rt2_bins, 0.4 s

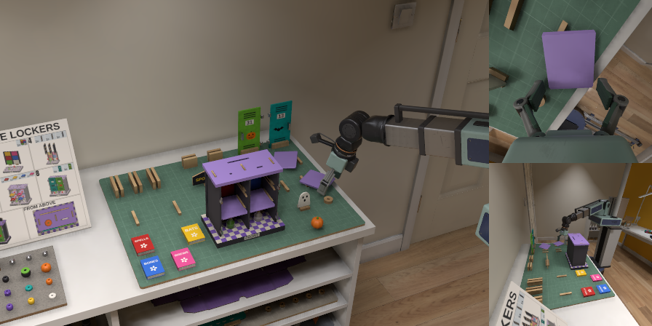R 619 320 20, 21 15 -97, 57 -82 0, 88. Base. Camera -616 1138 1095, 75 -33 -57, -39 -92 1

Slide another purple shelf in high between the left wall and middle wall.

0 128 128 128 128 128 128 85 128 128 128
